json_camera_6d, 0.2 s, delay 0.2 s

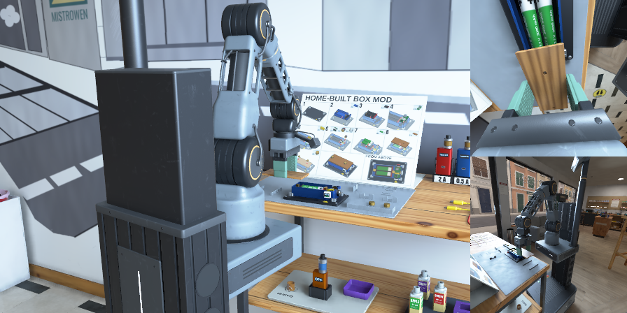R 148 42 1452, 3 97 22, -51 21 -84, 57. Base. Camera 1281, -3 -98 -21
{"arm": {"position": [0.148, 0.042, 1.452], "rotation": [0.861, 0.091, -0.500, -0.507, 0.205, -0.837], "gripper": 0.057}, "base": [0.000, 0.000, 0.000]}

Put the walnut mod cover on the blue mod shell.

{"arm": {"position": [0.223, 0.052, 1.405], "rotation": [0.861, 0.085, -0.501, -0.507, 0.203, -0.838], "gripper": 0.051}, "base": [0.000, 0.000, 0.000]}
